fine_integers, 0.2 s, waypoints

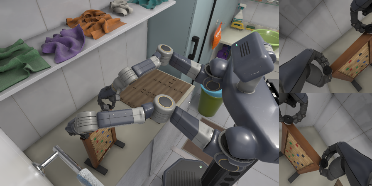R 622 -24 1138, 0 -1 -100, 100 -4 0, 25, tips 15 26 124, 24 66 125, 6 66 125, -10 43 56, -22 42 51. L 690 154 1139, 0 0 -100, -84 54 0, 25, tips 16 -26 124, 24 -65 125, 6 -67 125, -10 -43 56, -22 -42 51. Base. Camera 377 571 1852, 9 -70 -70, -99 -14 0
62233,-2401,113828,22576,21779,-129,2536,1484,2551,12426,2396,6600,12497,610,6573,12465,-1018,4303,5578,-2190,4216,5073,69045,15425,113859,15105,-27521,64,2507,1598,-2598,12424,2385,-6532,12496,567,-6678,12514,-1021,-4309,5596,-2184,-4152,5072,0,0,0

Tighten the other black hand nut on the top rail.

62224,-2557,113757,17844,25936,-85,3000,1490,2424,12423,2380,6844,12516,610,6973,12465,-1031,4332,5562,-2151,4215,5068,69077,15348,113783,20288,-23957,59,3041,1598,-2298,12424,2385,-6932,12497,567,-7078,12514,-1056,-4252,5570,-2108,-4067,5157,-1,8,0
